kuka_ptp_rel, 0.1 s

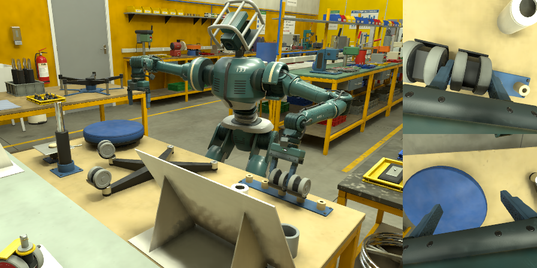R joints -13 96 23 119 -80 96 -149, 342 -398 210, 0 0 -100, 0 100 0, 110. L joints 58 72 -65 95 76 -65 12, 508 421 71, 35 -6 -93, -17 -98 0, 58. Torso joints 290. Base. Camera 1502 742 556, -80 -52 -30, -55 84 1

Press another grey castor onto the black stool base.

L: PTP_REL {A1 -0.12, A2 0.18, A3 -0.01, A4 0.26, A5 -0.18, A6 0.31, A7 0.15}
